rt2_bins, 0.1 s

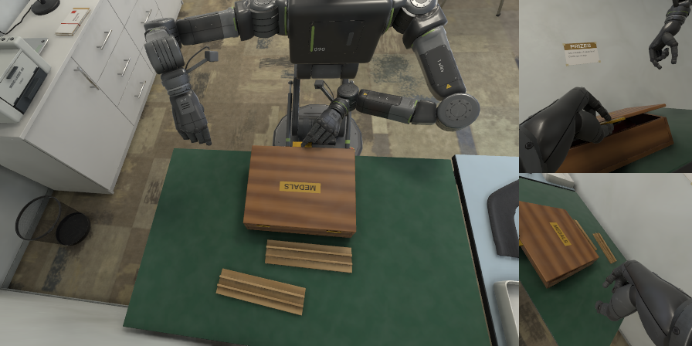R 488 -348 234, 0 0 -100, 91 42 0, 17, tips 15 24 124, 15 69 125, 6 43 74, -10 41 66, -21 39 60. L 427 -77 112, 62 -62 -49, -62 0 -79, 0, tips 14 -35 124, 17 -53 125, 6 -45 63, -10 -43 56, -22 -42 51. Base. Camera 878 -87 835, -42 -15 -89, -11 99 -11

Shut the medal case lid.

0 128 128 128 128 128 128 210 128 128 128 128 128 128 128 128 128 128 128 128 128 128 128 128 128 124 128 128 128 254 128 128 128 128 128 128 128 128 128 128 128 128 128 128 128 128 128 128
